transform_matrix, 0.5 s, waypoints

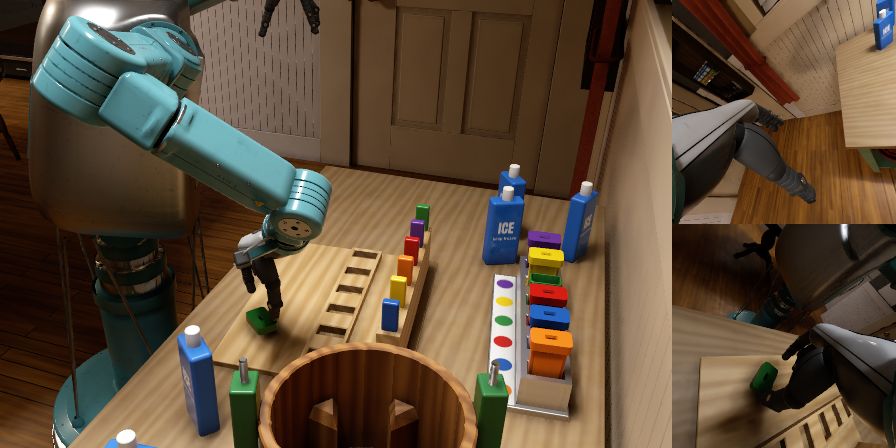R 198 -471 63, 1 0 -100, -25 97 0, 40, tips 15 9 124, 15 84 125, 6 44 74. L 398 173 304, 0 0 -100, -100 0 0, 96, tips 15 12 123, 21 -106 124, 4 -106 125. Base. Camera 67 -1277 628, 26 84 -48, 96 -29 0
right matrix: -0.969 -0.248 0.006 0.198 -0.248 0.969 0.001 -0.471 -0.006 0.000 -1.000 0.063; gripper: 0.040; thumb: 0.015 0.009 0.124; index: 0.015 0.084 0.125; middle: 0.006 0.044 0.074
left matrix: 0.000 -1.000 0.000 0.398 -1.000 0.000 0.000 0.173 0.000 0.000 -1.000 0.304; gripper: 0.096; thumb: 0.015 0.012 0.123; index: 0.021 -0.106 0.124; middle: 0.004 -0.106 0.125
base: 0.000 0.000 0.000

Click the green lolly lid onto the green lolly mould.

right matrix: -0.969 -0.247 0.006 0.196 -0.247 0.969 0.000 -0.469 -0.006 -0.001 -1.000 0.025
